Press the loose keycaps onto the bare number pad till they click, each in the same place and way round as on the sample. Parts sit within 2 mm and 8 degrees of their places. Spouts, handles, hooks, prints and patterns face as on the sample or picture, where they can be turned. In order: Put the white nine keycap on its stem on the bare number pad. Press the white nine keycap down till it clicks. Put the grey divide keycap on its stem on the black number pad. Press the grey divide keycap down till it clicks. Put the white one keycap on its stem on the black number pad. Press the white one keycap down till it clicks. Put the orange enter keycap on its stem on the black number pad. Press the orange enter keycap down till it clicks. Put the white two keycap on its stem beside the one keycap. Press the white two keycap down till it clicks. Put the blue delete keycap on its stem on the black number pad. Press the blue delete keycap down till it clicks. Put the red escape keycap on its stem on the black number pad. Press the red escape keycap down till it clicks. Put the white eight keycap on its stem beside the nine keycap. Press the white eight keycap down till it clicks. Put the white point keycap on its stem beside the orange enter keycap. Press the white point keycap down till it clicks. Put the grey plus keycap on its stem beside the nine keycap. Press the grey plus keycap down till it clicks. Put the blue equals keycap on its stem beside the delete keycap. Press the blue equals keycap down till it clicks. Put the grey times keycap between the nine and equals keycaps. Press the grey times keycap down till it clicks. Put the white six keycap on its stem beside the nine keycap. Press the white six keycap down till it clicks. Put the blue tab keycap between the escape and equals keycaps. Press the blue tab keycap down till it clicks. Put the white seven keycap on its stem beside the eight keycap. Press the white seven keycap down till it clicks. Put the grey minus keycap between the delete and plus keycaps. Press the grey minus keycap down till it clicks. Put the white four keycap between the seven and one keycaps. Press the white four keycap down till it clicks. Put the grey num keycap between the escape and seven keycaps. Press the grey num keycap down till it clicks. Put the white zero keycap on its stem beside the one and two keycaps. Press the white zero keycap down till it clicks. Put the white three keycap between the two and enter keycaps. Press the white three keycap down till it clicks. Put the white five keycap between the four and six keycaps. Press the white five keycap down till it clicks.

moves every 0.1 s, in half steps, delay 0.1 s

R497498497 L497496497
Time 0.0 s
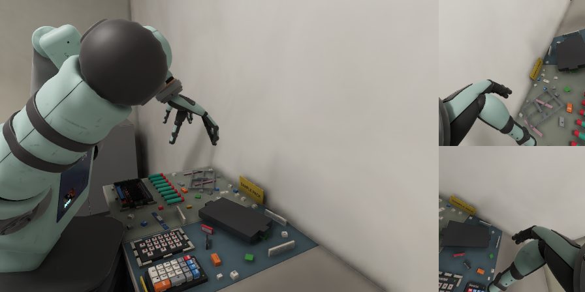C518 R486546404500600500599500511080t513490603i518589604m503590605e474501326 L461557509500600500401500488081t513510603i518411604m503410605e378553526

R497492497 L497490497
R494476497e484470499 L494478497e493474499
R494460497501500499500e472446498 L494462497501500499500e486452498
R491448497e470438497 L493448496e487440499
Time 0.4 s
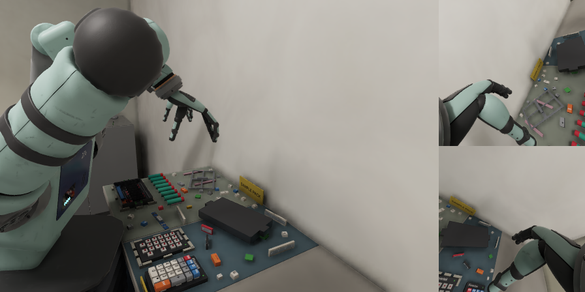C518 R486541404500600500599500511080t513490603i518589604m503590605e470495326 L461552509501600500401501488081t513510603i518411604m503410605e377547525

R493446496e473442499 L493444496e494440500
R500450497e477446501 L499448499e494442500
R503456497500500500500e483452500 L501454499e493446499
R503458497e483454500 L503456497e493448499
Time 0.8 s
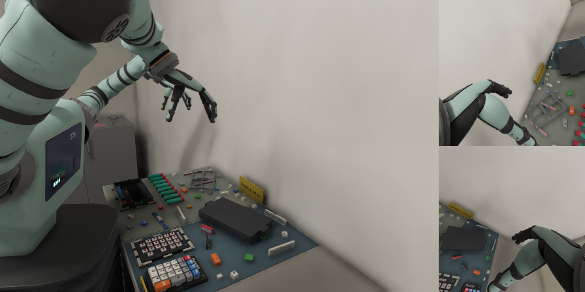C518 R485530403500600500599500511080t513490603i518589604m503590605e465482325 L460541509501600500401501489081t513510603i518411604m503410605e376534525

R500462497e484456502 L500460497e493452499
R499464499e487460502 L499462499e494456500
R499464499e489460503 L499462499e497458500
R500466497e490460502 L500466497e497458500
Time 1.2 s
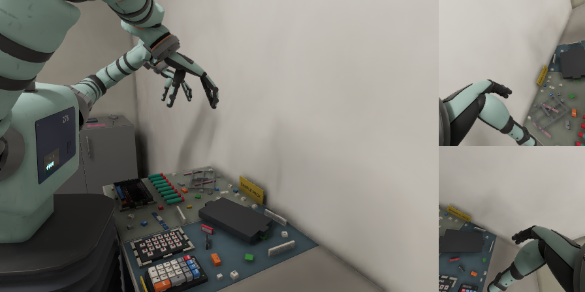C518 R486522404500600500599500511080t513490603i518589604m503590605e461472325 L460533509501600500401501489081t513510603i518411604m503410605e375524525

R501474496e493462502 L501474496e494458500
R503488497e497478503 L500488497
Re500494503 L500496497500500500500
hold
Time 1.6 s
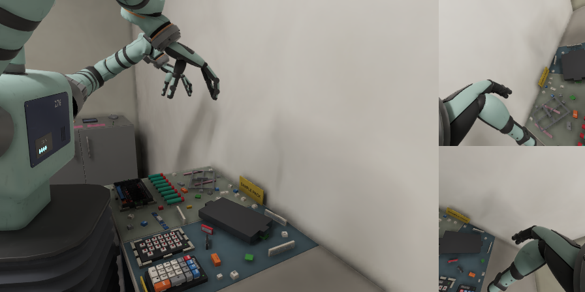C518 R486519404500600500599500511080t513490603i518589604m503590605e460467326 L461530509500600500401500488081t513510603i518411604m503410605e374518525

R500496497500500500500
hold
hold
R494494497 Lm500503500
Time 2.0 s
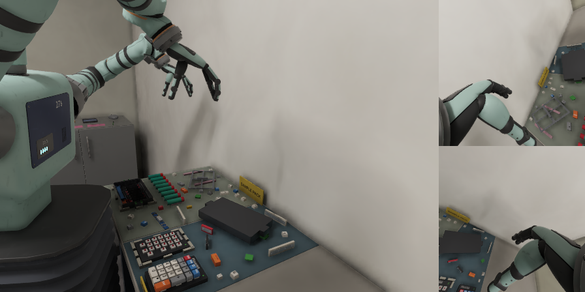C518 R487519404500600500599500511080t513490603i518589604m503590605e460467326 L461530509500600500401500488081t513510603i518411604m503410605e374518525

Li498500500m500520498
Li496500500m500543483
Li496500500m501547463
Li497500500m502530463
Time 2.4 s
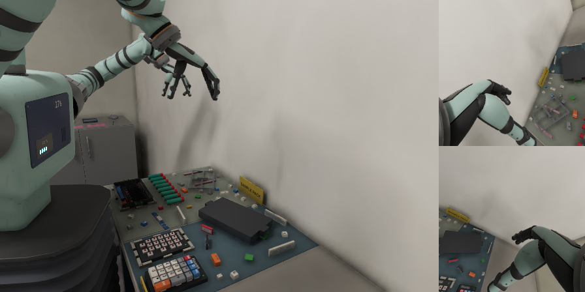C518 R486519404500600500599500511080t513490603i518589604m503590605e460467326 L461530509501600500401500488071t513510603i515411604m503443597e374518525

Lm501511476
hold
Lm500501495
Lt500499500i500501500
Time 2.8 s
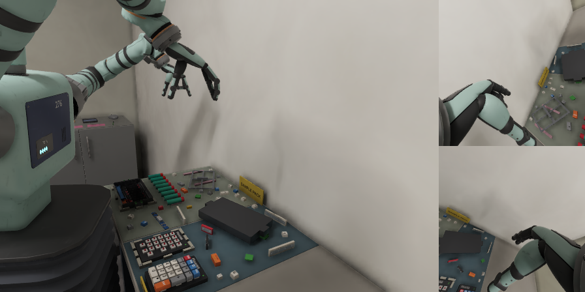C518 R486519404500600500599500511080t513490603i518589604m503590605e460467326 L461530509501600500401500488061t513510603i513411604m505463565e374518525

L499498499t500493501i500507501
L497504500500498500500t500490499i500511496
L494518503500492500500t500487494i500515489
L493532507500486500500t500487488i500513487
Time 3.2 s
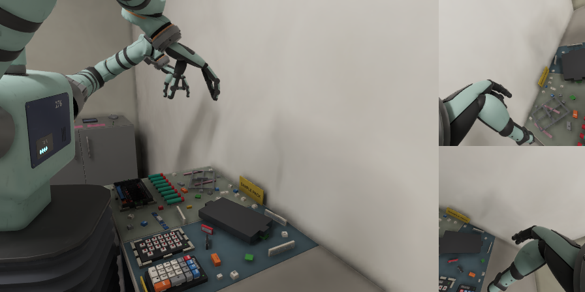C518 R486519404500600500599500511080t513490603i518589604m503590605e460467326 L461533509500600500401500486043t513500603i513425601m505463562e373519525

L493548510500480500500t500490488i500510491
L492560512500476500500t500490492i500510496
L489564514500476500500t501490496i501510499
L489564514500476500500t501490499i501505500
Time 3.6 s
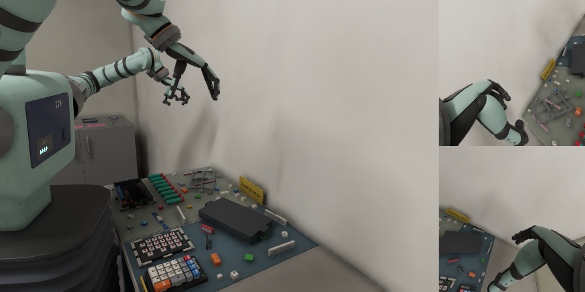C518 R486519404500600500599500511080t513490603i518589604m503590605e460467326 L460544512500600499404500471026t513488592i513436592m505463562e370523525

L490564513501474499500t501491499i501505500
L492566514503474500500t500499499i501503499
L492566514501476501500t499505500i500501500
L491566516500474500500t500501500i500502500e496518499
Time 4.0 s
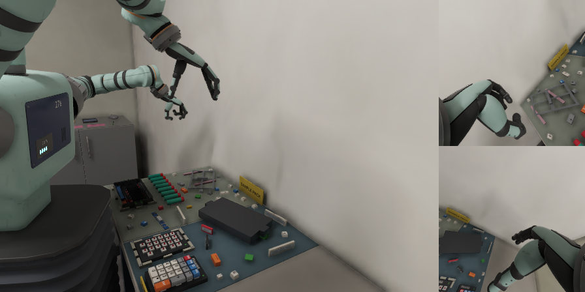C518 R486519404500600500599500511080t513490603i518589604m503590605e460467326 L458562517500600500413500451016t514482590i515442591m505463562e366527524

L489566514500474500500t501497500
L490564513500476500500t501496500
L492564514501476499500t500497499i500502499
L492566514501474499500t500491497i501510496m500500498
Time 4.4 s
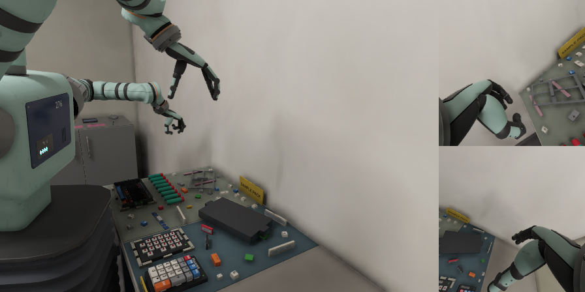C518 R486519404500600500599500511080t513490603i518589604m503590605e460467326 L456578520500600500424500435013t514479590i515444591m505463562e365531524

L492566514500474500500t500498500i499500500m501500500
L491564516500474500500i500498501m500500501
L491564516500474500500i499495502
L492564514501476501500
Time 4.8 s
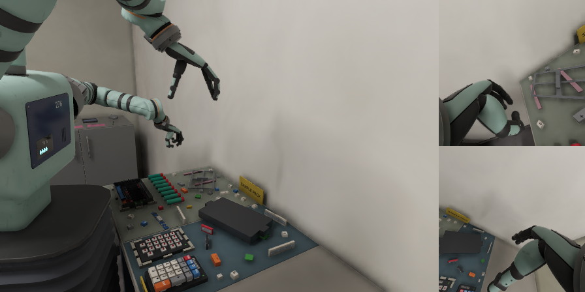C518 R486519404500600500599500511080t513490603i518589604m503590605e460467326 L455593524500600499439499421010t514477590i515444591m505463562e369534524

L492562514503476500500
L490560513501476499500
L493550510500482500500
L495538506500488500500
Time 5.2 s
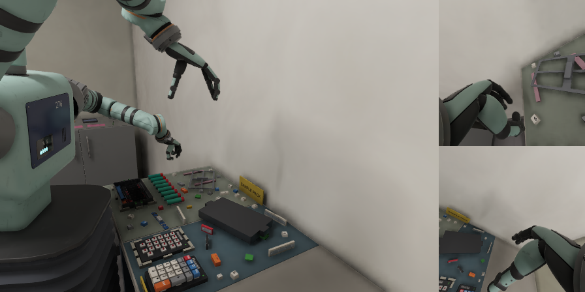C518 R486519404500600500599500511080t513490603i518589604m503590605e460467326 L453606527500600500452500412011t514477590i514444592m505463563e371542524

L496532502
L497534500500498500500
L499532499
L499526499
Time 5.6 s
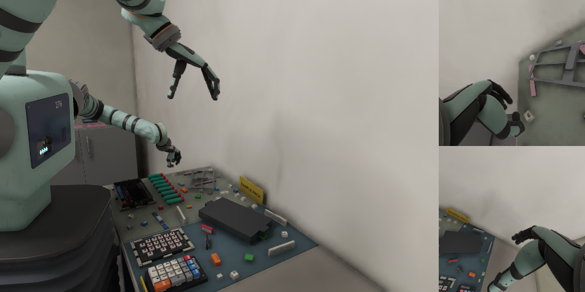C518 R486519404500600500599500511080t513490603i518589604m503590605e460467326 L453616528500600500456499410011t514477590i514444592m505463563e372550521

L499516499
L499506499
hold
hold
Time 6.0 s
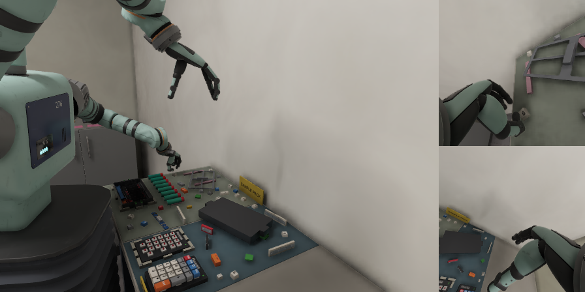C518 R486519404500600500599500511080t513490603i518589604m503590605e460467326 L453618528500600500456500410011t514477590i514444592m505463563e372552521

hold
hold
hold
L497492497
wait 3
L498502496501498499500
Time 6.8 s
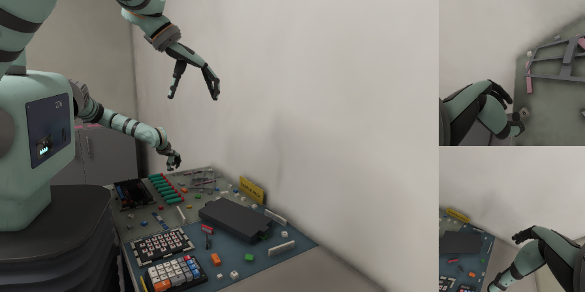C518 R486519404500600500599500511080t513490603i518589604m503590605e460467326 L453618528500600500456500410011t514477590i514444592m505463563e372552521

L498506496
L498512496500498500500
L498516496500498500500
L498516496
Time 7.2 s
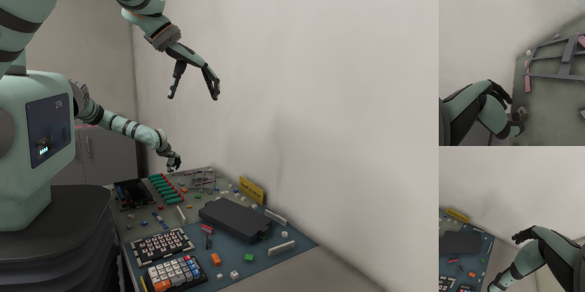C518 R486519404500600500599500511080t513490603i518589604m503590605e460467326 L453620528500600500457500410011t514477590i514444592m505463563e372554520

L497514497
L499508499
L499502499
hold
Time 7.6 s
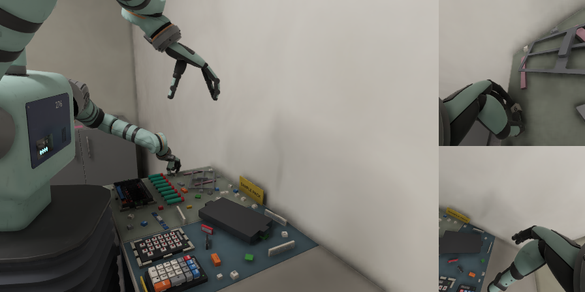C518 R486519404500600500599500511080t513490603i518589604m503590605e460467326 L453624527500600500457500410011t514477590i514444592m505463563e372557519

hold
hold
L500498497500502500500t500495500i500505500
L500500500500504500500
Li500505500
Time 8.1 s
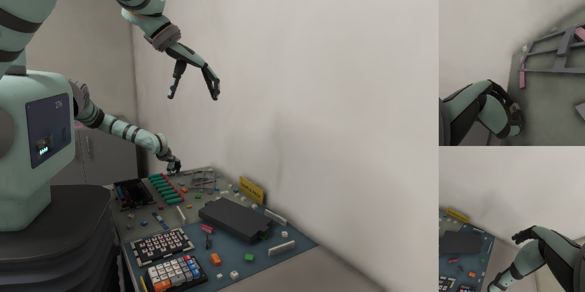C518 R486519404500600500599500511080t513490603i518589604m503590605e460467326 L453624528500600500456500410007t514474590i515447592m505463563e372557519

Li500505500
Lt500502499i500502499
Lt501499499i501503498m500500498
Lm500500497
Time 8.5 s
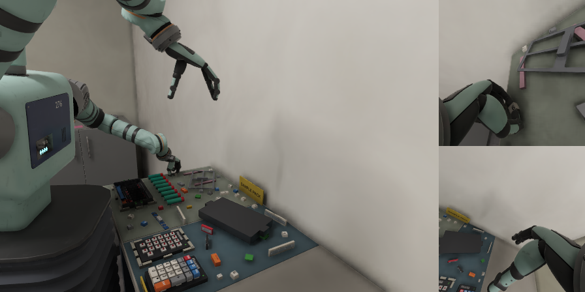C518 R486519404500600500599500511080t513490603i518589604m503590605e460467326 L453625528500600500456500410006t514475590i515449592m505463562e372557519

Lt501496499i501503499
Lm500500497
Li500504499
Lm500500497
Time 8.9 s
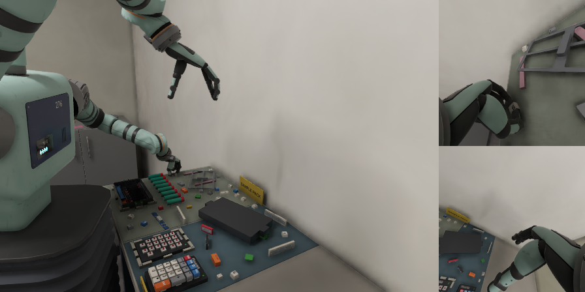C518 R486519404500600500599500511080t513490603i518589604m503590605e460467326 L453625528500600500456500410005t515474590i516449592m505463559e372557519

L500494497
L500482497
L499468499500502500500t500496498m500500498
L497448494500504500500
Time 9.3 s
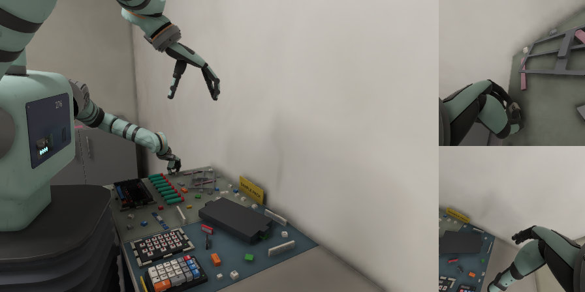C518 R486519404500600500599500511080t513490603i518589604m503590605e460467326 L453622528500600500455500410005t515474590i515449592m505463556e372556519

L500436489500508500500
L502442474500520500500
L503458456500534500500
L504476440500548500500
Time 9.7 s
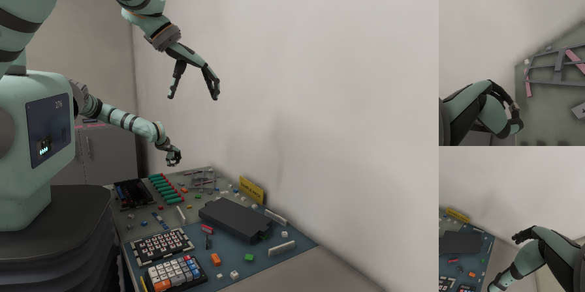C518 R486519404500600500599500511080t513490603i518589604m503590605e460467326 L454610522500600500442500419005t515474590i515449592m505463555e370546522

L505490431500560500500e497468506
L508496425500564500500e500468508
L506498423500564500500
L508496422499566499500
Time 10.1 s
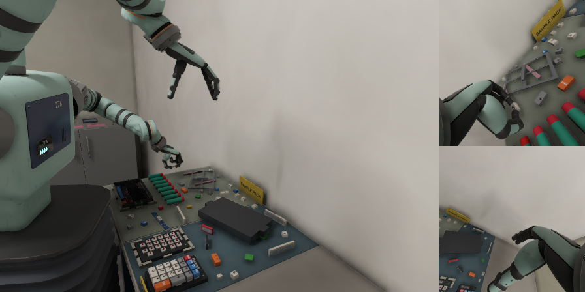C518 R486519404500600500599500511080t513490603i518589604m503590605e460467326 L455609506500600501411500454005t515474590i515449592m505463555e370539524

L508496422497566500500
L506498423499566501500
L506498423500566500500
L508498422497566500500
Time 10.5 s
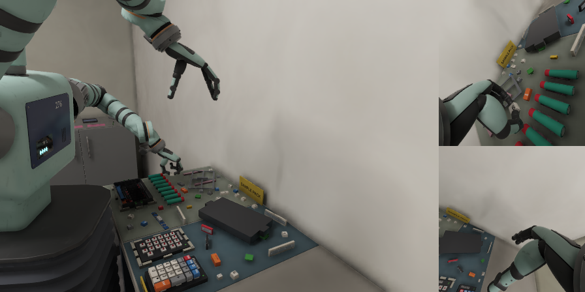C518 R486519404500600500599500511080t513490603i518589604m503590605e460467326 L457609492500600501400500497005t515474590i515449592m505463555e374535525

L508498422497566500500
L508496422499566501500
L508496422499566501500
L506496423499566499500
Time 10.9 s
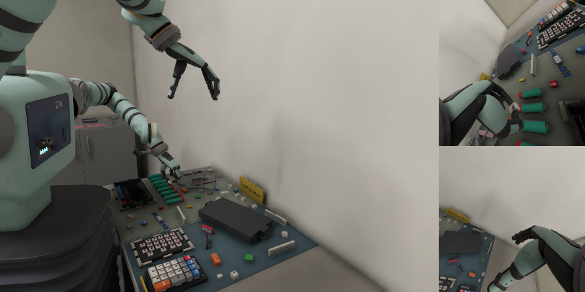C518 R486519404500600500599500511080t513490603i518589604m503590605e460467326 L459609472500600501414500551005t515474590i515449592m505463555e388534527

L508498422499566499500
L508498422499566501500
L508496422499566501500
L508496422499566501500
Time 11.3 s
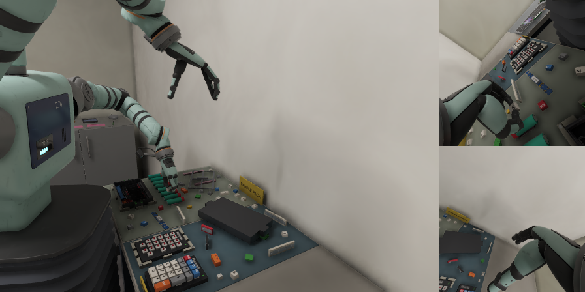C518 R486519404500600500599500511080t513490603i518589604m503590605e460467326 L461609456501600500450500586005t515474590i515449592m505463555e402541525

L506496421499564501500
L506496421500564500500
L508498422500566500500
L508496422500566500500
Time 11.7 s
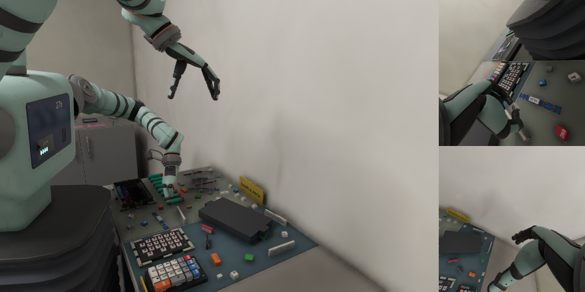C518 R486519404500600500599500511080t513490603i518589604m503590605e460467326 L462609441500600500492500600005t515474590i515449592m505463555e415549520

L508496422500564500500
L506496423500564500500
L506496423500564500500
L508496422500564500500
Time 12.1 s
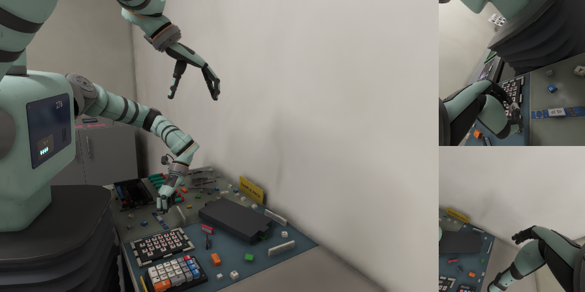C518 R486519404500600500599500511080t513490603i518589604m503590605e460467326 L464609424500600500541500591005t515474590i515449592m505463555e435556506

L506496423500562500500
L506500429500558500500
L504504438501552499500
L503514456500538497500
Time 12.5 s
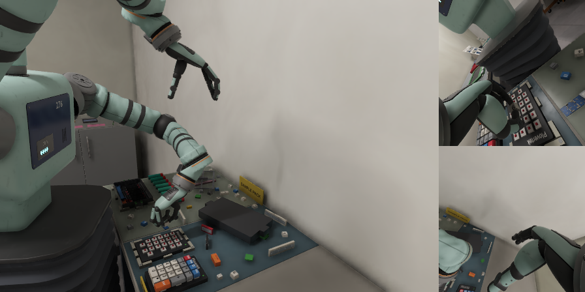C518 R486519403500600500599500511080t513490603i518589604m503590605e460467326 L466610407500600500578500562005t515474590i515449592m505463555e452557486

L501524473499522499500
L498526487500510500500
L498522496
L499514501
